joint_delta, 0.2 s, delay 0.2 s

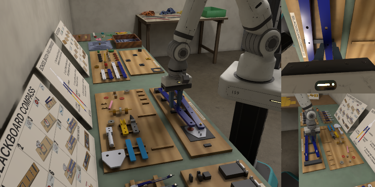R joints 37 28 133 0 19 92, 363 -229 44, 0 0 -100, 77 -64 0, 22. Torso joints 505. Base. Camera 1147 132 511, -74 -50 -44, -55 83 -1

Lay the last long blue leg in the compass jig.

R500506500500494500478 B500500500
